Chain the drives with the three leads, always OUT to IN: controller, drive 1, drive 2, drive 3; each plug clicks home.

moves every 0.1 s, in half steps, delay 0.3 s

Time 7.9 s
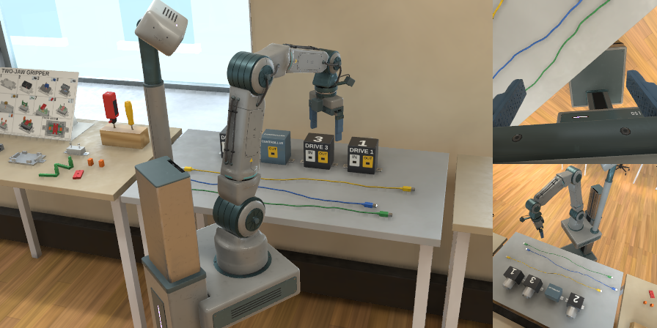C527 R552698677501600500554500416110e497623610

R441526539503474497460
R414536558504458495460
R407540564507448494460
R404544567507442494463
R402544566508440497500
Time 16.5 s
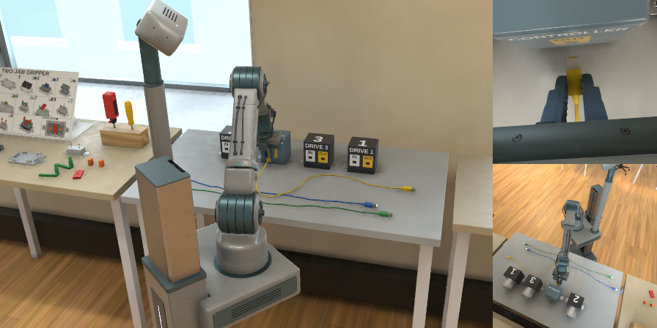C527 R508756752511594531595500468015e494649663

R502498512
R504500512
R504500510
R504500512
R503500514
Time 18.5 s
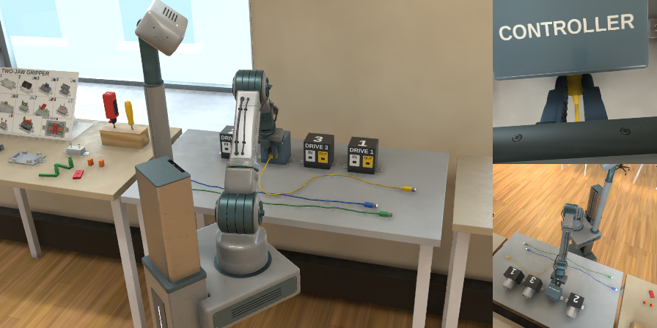C527 R510756758511594532595500468015e495653666

R499500497498500499518
R500500500
hold
R501496498
R497478481
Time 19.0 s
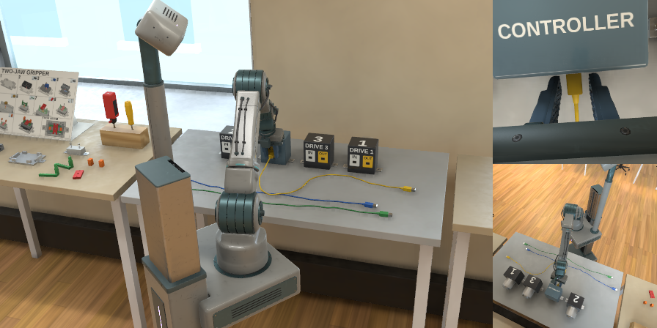C527 R510756758511594532595500469033e495653667

R497458460500502500500
R521448437502514501500
R555454423500526500500
R590470422500536500500
R606486429500542500500
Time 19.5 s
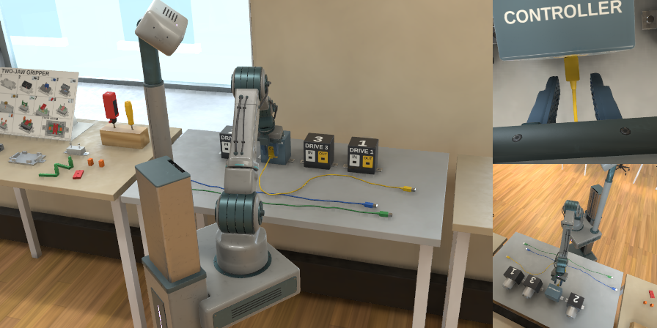C527 R510751753511594532595500468033e494649663

R620496436500546500500
R624500444498548499500
R628500450498548499500
R626502454500546500500
R627502456500546500500
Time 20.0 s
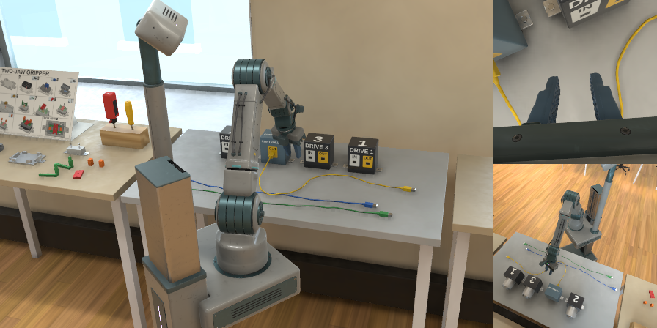C527 R537745734522594526576500435033e498640652

R627502456500546500500
R627500456500548500500
R628500455500548500500
R628502455501546498500
R626504456499546497500
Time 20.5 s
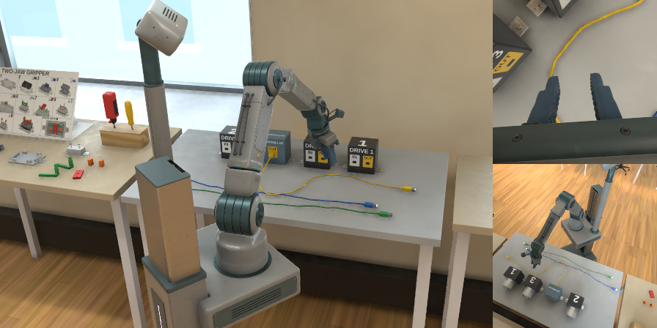C527 R565746723529594516547500412033e504642653

R626506456498546499500
R625510458500546500500
R621518456501546498500
R611524459501544498500
R591522467501536498500
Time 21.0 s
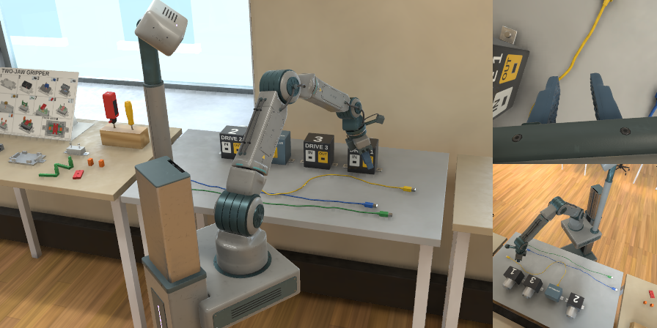C527 R597747712533594502508500400033e516651658

R565518477500526500500
R533508487500514500500
R510502496
hold
R500500500
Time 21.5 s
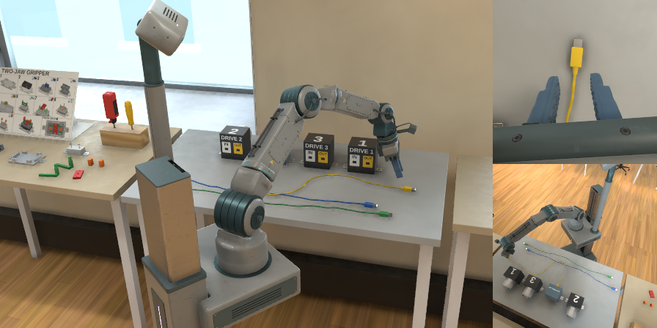C527 R620752703533594492477500403033e531665662

hold
R504508500500502500500
R510520497500508500500
R515534495500514500500
R517538494500520500500
R517538494500520500500
R515538495500514500500
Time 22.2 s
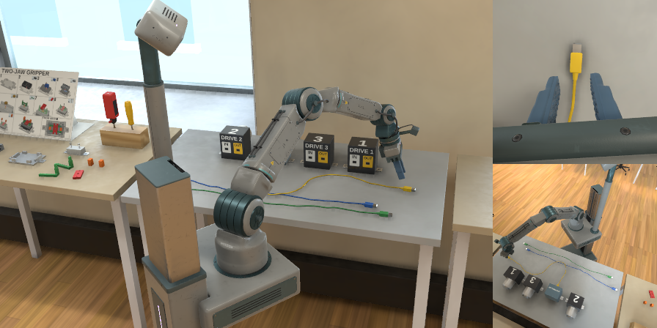C527 R621753702533594491474500403033e533668662

R512536496
R508532497501502498500
R505522498
hold
hold
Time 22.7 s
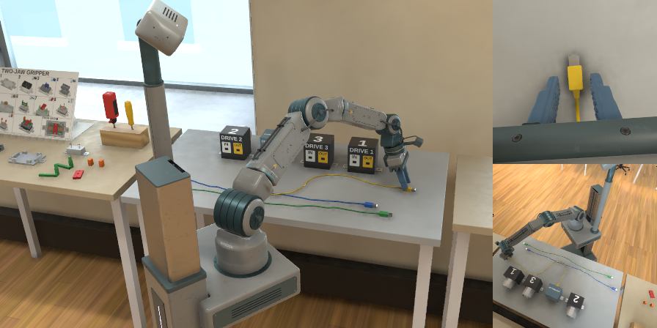C527 R625763701531594487462500408033e537676665

R500500500500500500467
hold
hold
hold
hold
